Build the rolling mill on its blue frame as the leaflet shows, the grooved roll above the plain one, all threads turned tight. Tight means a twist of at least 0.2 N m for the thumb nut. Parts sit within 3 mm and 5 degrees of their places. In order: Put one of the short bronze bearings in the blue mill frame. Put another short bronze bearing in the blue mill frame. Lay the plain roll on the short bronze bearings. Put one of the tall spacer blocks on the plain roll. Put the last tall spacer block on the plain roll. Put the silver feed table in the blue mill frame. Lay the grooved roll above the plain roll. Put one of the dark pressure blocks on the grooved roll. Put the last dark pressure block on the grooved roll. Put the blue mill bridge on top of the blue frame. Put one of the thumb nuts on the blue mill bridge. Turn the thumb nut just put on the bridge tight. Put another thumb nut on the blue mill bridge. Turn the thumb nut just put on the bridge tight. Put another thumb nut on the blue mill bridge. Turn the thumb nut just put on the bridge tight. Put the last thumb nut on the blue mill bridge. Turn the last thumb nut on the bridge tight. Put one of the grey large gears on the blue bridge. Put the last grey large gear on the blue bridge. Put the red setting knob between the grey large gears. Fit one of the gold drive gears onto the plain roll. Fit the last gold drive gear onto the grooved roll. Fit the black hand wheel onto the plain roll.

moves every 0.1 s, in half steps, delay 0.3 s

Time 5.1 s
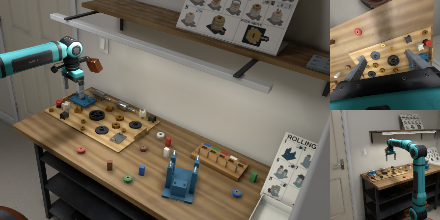C532 R404697583500600500423500564110

R465498515 B503486500
R463498517 B503486500
R463498517 B503485500
R463498517 B504484500
R463498517 B504484500
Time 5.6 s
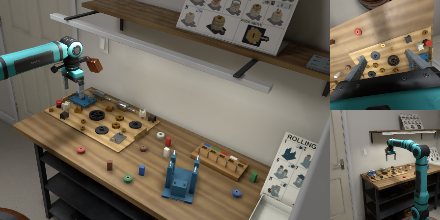C532 R404697583500600500423500564110

R463498517 B504484500
R461496518 B503484500
R461496516 B503484500
R461496518 B504484500
R459498518 B504484500
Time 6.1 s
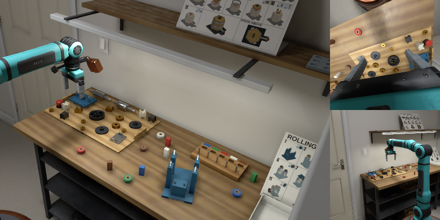C532 R404698583500600500423500564110

R461498518 B504483500
R459498518 B504483500
R459498518 B504483500
R459498520 B504483500
R457498520 B504482500
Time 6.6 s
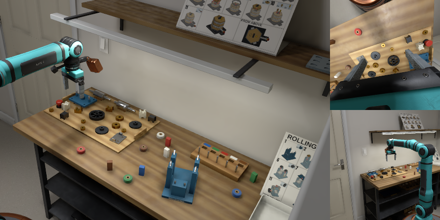C532 R404697583500600500423500564110

R459498520 B504482500
R457498520 B504483500
R457498520 B504483500
R457498520 B504482500
R459498518 B504482500
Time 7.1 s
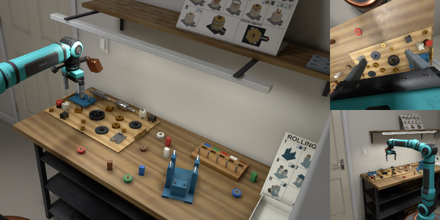C532 R404697583500600500423500564110

R459496520 B504482500
R457496520 B504482500
R457498520 B504482500
R457498520 B504482500
R457498520 B505482500
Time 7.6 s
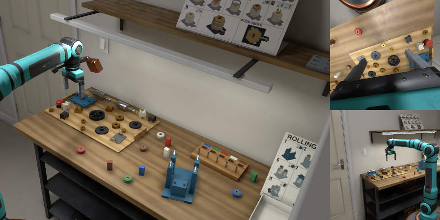C532 R404697583500600500423500564110

R459498520 B505482500
R459498518 B504483500
R457498518 B504483500
R457496518 B504483500
R459498520 B504482500
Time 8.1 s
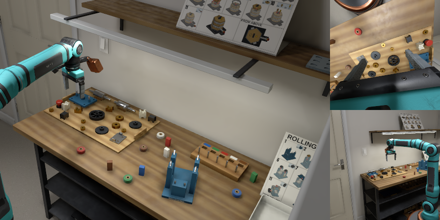C532 R404698583500600500423500564110

R459498518 B504482500
R459498518 B504483500
R459498518 B504484500
R461498518 B504483500
R461498518 B504483500
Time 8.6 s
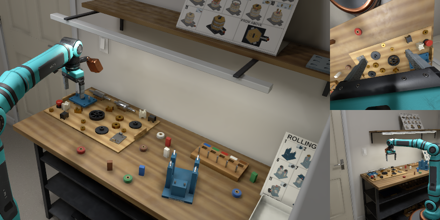C532 R404697583500600500423500564110

R463498517 B504484500
R461498518 B504484500
R461498518 B503484500
R463496517 B503484500
R463496515 B504485500
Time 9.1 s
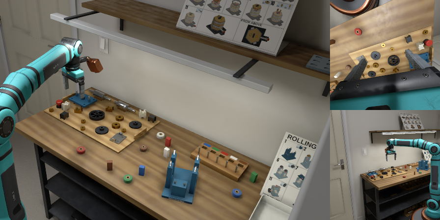C532 R404698583500600500423500564110

R465496515 B504485500
R465498515 B503485500
R463498515 B503485500
R465498515 B503486500
R467498515 B503486500
